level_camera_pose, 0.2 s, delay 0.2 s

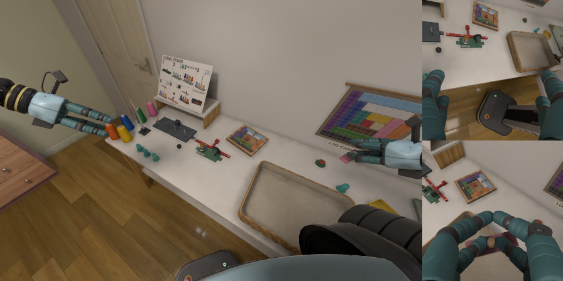R 444 328 277, -16 64 75, 98 0 20, 0, tips 19 -6 131, 19 7 130, -19 11 131, -19 -14 131. L -310 265 314, 70 67 24, 63 -41 -66, 112, tips 19 66 131, 19 -66 131, -19 -66 131, -19 66 131. Base. Camera 699, 0 73 68, 100 0 0
R611582319484564575598500520000t500500500i500500500m500500500r500500500 L423566328570567524563459434112t500500500i500500500m500500500r500500500 B500500500

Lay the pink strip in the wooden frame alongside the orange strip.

Rt500502499i500496498m500495498r500505498 L423566328570568524563459434112 B538530503
